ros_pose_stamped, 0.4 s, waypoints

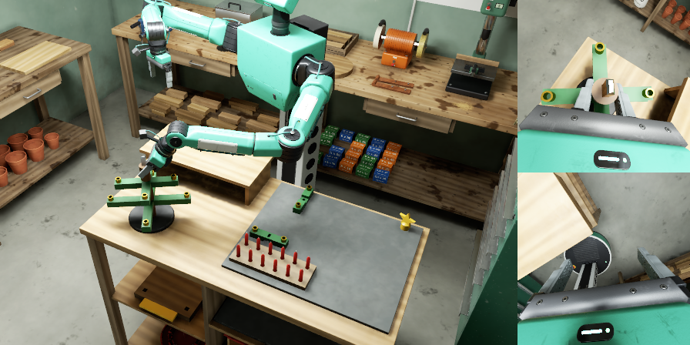R 462 -281 316, 0 0 -100, 0 -100 0, 110. L 798 90 228, 43 -47 -77, -73 -69 1, 34. Base. Camera 1456 1347 1319, -54 -56 -62, -73 68 2
right_pose: {position: {x: 0.4617, y: -0.2809, z: 0.3162}, orientation: {x: -1.000, y: 0.000, z: 0.001, w: 0.001}}
right_gripper: {position: 0.1100}
left_pose: {position: {x: 0.7979, y: 0.0904, z: 0.2281}, orientation: {x: 0.865, y: -0.371, z: 0.308, w: 0.137}}
left_gripper: {position: 0.0342}
base: {forward: 0.0000, left: 0.0000, turn_left: 0.000}

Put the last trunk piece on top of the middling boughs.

right_pose: {position: {x: 0.4615, y: -0.2809, z: 0.3163}, orientation: {x: -1.000, y: 0.000, z: 0.001, w: 0.000}}
left_pose: {position: {x: 0.7981, y: 0.0907, z: 0.2185}, orientation: {x: 0.865, y: -0.371, z: 0.308, w: 0.137}}
left_gripper: {position: 0.0001}
base: {forward: 0.0000, left: -0.0001, turn_left: 0.000}
